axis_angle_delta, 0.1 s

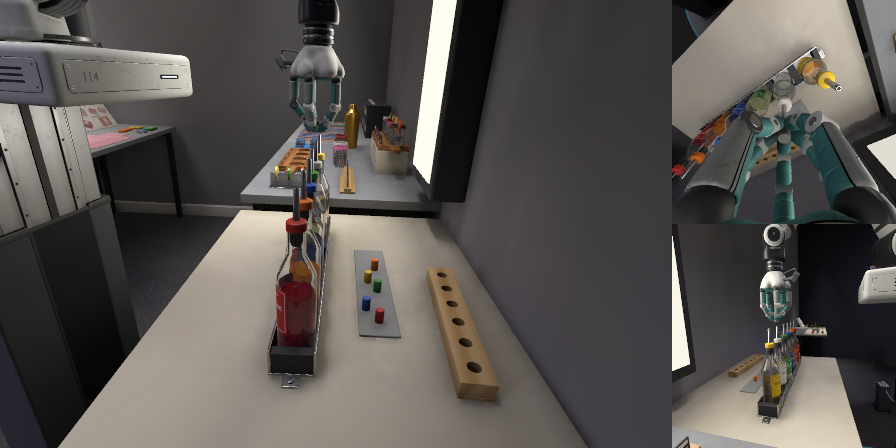R 437 221 300, 0 0 -100, 98 21 0, 10, tips 0 -13 146, 12 -4 145, 8 11 146, -8 10 146, -12 -4 146. Base. Camera 625 -525 401, -17 91 -39, 98 20 4

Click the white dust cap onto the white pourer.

position: 0.0 0.0 -0.3; gripper: 0.0; thumb: 0.0 1.1 -0.6; index: -1.2 0.4 -0.7; middle: -0.7 -1.2 -0.8; ring: 0.6 -1.3 -0.8; little: 1.3 0.5 -0.8
base: 0.0 0.0 0.0
